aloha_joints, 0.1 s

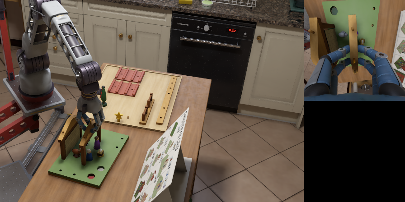R joints 88 26 91 1 64 -36, 311 -575 163, 1 1 -100, 60 -80 0, 12, tips 18 -15 146, 18 13 146, -18 14 146, -18 -14 146. Torso joints 383. Base. Camera -266 -1791 1253, 47 66 -58, 83 -55 5
[1.543, 0.454, 1.580, 0.015, 1.113, -0.626, 0.10, 0.018, -0.015, 0.146, 0.018, 0.013, 0.146, -0.018, 0.014, 0.146, -0.018, -0.014, 0.146, 0.383, 0.000, 0.000, 0.000]

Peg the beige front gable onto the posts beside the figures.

[1.542, 0.453, 1.582, 0.013, 1.110, -0.624, 0.12, 0.018, -0.018, 0.146, 0.018, 0.015, 0.146, -0.018, 0.017, 0.146, -0.018, -0.016, 0.145, 0.383, 0.000, 0.000, 0.000]
